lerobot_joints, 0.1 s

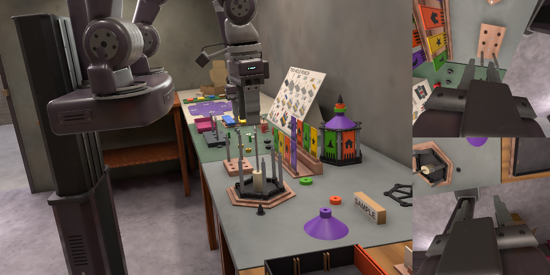R joints 9 1 34 118 0 26 -17, 333 -229 297, 0 0 -100, 14 -99 0, 52. L joints 10 24 38 108 4 9 -99, 358 238 182, 0 -1 -100, -100 -9 0, 28. Torso joints 857. Base. Camera 250 -988 475, -2 96 -27, 99 -1 -11
{"right_j1.pos": 8.5, "right_j2.pos": 1.1, "right_j3.pos": 34.5, "right_j4.pos": 118.1, "right_j5.pos": 0.5, "right_j6.pos": 26.4, "right_j7.pos": -17.1, "right_grip.pos": 55, "left_j1.pos": 9.9, "left_j2.pos": 24.4, "left_j3.pos": 38.2, "left_j4.pos": 108.1, "left_j5.pos": 4.0, "left_j6.pos": 9.3, "left_j7.pos": -98.9, "left_grip.pos": 30, "t1.pos": 856.7, "forward.pos": 0.0, "left.pos": 0.0, "turn_left.pos": 0.0}

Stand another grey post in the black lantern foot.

{"right_j1.pos": 8.5, "right_j2.pos": 1.3, "right_j3.pos": 34.4, "right_j4.pos": 117.9, "right_j5.pos": 0.4, "right_j6.pos": 26.5, "right_j7.pos": -17.0, "right_grip.pos": 55, "left_j1.pos": 15.1, "left_j2.pos": 30.0, "left_j3.pos": 40.0, "left_j4.pos": 104.9, "left_j5.pos": 2.0, "left_j6.pos": 5.5, "left_j7.pos": -104.7, "left_grip.pos": 30, "t1.pos": 856.5, "forward.pos": 0.0, "left.pos": -0.1, "turn_left.pos": 0.0}
